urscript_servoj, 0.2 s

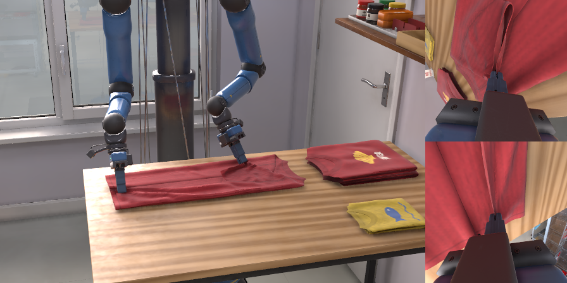R joints 3 -12 107 7 -67 -104, 461 -214 27, 46 8 -88, 87 15 47, 2. L joints -36 -36 120 -36 -77 -8, 283 225 34, 45 38 -81, -62 -51 -59, 2. Torso joints 756. Base. Camera 2230 -128 944, -91 11 -39, 12 99 1
servoj([0.0572, -0.2130, 1.8606, 0.1135, -1.1738, -1.8118]) # right
rq_move(249) # right
servoj([-0.6325, -0.6343, 2.0979, -0.6295, -1.3437, -0.1390]) # left
rq_move(249) # left
set_torso([0.756])
set_base([0.000, 0.000, 0.0000])

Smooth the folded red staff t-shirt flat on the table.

servoj([0.0576, -0.2104, 1.8605, 0.1139, -1.1760, -1.8127]) # right
rq_move(255) # right
servoj([-0.6168, -0.6329, 2.1097, -0.6257, -1.3452, -0.1588]) # left
rq_move(255) # left
set_base([0.000, 0.000, 0.0001])
